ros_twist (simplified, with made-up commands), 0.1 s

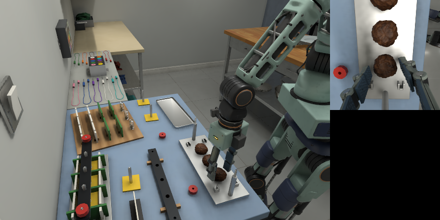R 400 259 49, 1 -1 -100, -81 -58 0, 58. Base. Camera 556 768 586, 3 -85 -53, -100 -4 1

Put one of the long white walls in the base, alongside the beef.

twist: {linear: {x: 0.001, y: 0.002, z: 0.114}, angular: {x: 0.00, y: 0.00, z: 0.00}}
gripper: {position: 0.058}
cmd_vel: {linear: {x: 0.000, y: 0.000}, angular: {z: 0.00}}
